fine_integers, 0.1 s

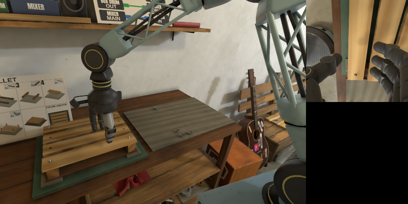R 477 452 159, 1 1 -100, 98 20 1, 60, tips 0 -43 175, 30 41 178, 0 41 178, -30 41 178. Base. Camera -59 470 546, 84 -32 -45, -33 -94 6
47679,45239,15864,19840,24321,156,5995,0,-4269,17525,3034,4073,17798,0,4056,17778,-3034,4100,17809,0,0,0

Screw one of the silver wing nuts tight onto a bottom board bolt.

47676,45239,15873,19835,24315,154,7115,0,-5069,17825,3034,5273,17998,0,4856,17978,-3034,5300,18009,0,0,0
